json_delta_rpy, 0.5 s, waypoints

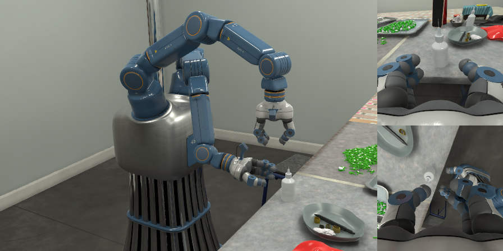R 604 -251 969, 0 0 -100, -96 -28 0, 30, tips 0 -27 116, 15 26 117, -15 26 117. L 557 -209 813, 98 6 -21, 7 -100 0, 63, tips 0 44 116, 15 -42 117, -15 -42 117. Camera 1094 -1429 1403, -54 79 -30, 83 55 -4

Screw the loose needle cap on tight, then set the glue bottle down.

{"right": {"position": {"x": 0.0, "y": 0.3, "z": 0.1}, "grip": 0.27, "thumb": {"thumb_x": 0.0, "thumb_y": 0.1, "thumb_z": 0.0}, "index": {"index_x": -0.1, "index_y": 0.2, "index_z": 0.0}, "middle": {"middle_x": 0.1, "middle_y": 0.1, "middle_z": 0.0}}, "left": {"position": {"x": -1.3, "y": 0.3, "z": 0.3}, "rotation": {"roll": 0.0, "pitch": 0.0, "yaw": 0.2}, "grip": 0.56, "thumb": {"thumb_x": 0.0, "thumb_y": -0.1, "thumb_z": 0.1}, "index": {"index_x": 0.1, "index_y": -0.2, "index_z": 0.0}, "middle": {"middle_x": 0.0, "middle_y": 0.1, "middle_z": -0.1}}}
